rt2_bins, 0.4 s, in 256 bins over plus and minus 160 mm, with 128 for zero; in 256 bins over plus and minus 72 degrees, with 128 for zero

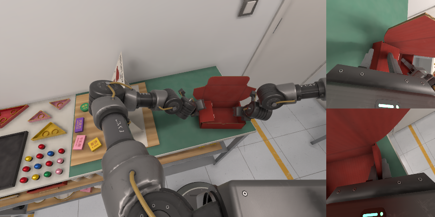R 549 -140 20, 50 -2 -86, -3 -100 1, 9. L 554 84 75, 50 -46 -73, -2 -86 52, 40. Base. Camera 101 247 766, 54 3 -84, 0 -100 -3

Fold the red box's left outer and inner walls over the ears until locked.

0 128 128 128 128 128 128 241 128 109 113 169 124 127 162 128 128 128
